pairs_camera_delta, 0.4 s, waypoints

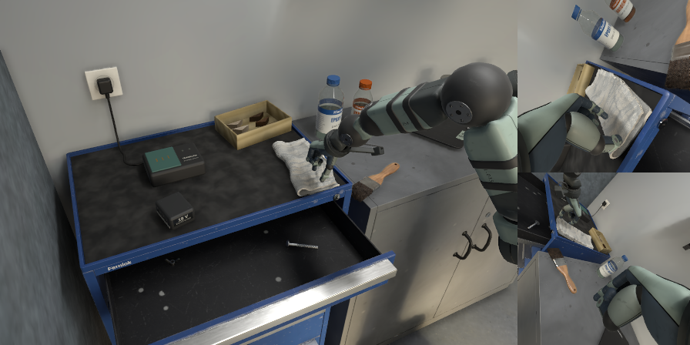R 536 -138 1038, -16 73 67, -86 -43 27, 0, tips 18 37 68, 15 40 105, 5 36 62, -8 34 56. L 153 -1 1033, -19 82 54, 31 57 -76, 21, tips 13 -16 104, 13 -63 106, 5 -36 62, -8 -34 55. Camera 806, 0 -79 -61

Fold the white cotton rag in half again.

R: position x=+0 y=+0 z=+0 rotation rx=+0.0 ry=+0.0 rz=+0.1 thumb thumb_x=+0 thumb_y=+1 thumb_z=-1 index index_x=+0 index_y=+0 index_z=+0 middle middle_x=+0 middle_y=+0 middle_z=+0 ring ring_x=+0 ring_y=+0 ring_z=+0 | L: position x=+2 y=+20 z=+28 rotation rx=-1.1 ry=-2.2 rz=+2.7 grip=-1 thumb thumb_x=+0 thumb_y=+0 thumb_z=+0 index index_x=+0 index_y=+0 index_z=+0 middle middle_x=+0 middle_y=+0 middle_z=+0 ring ring_x=+0 ring_y=+0 ring_z=+0
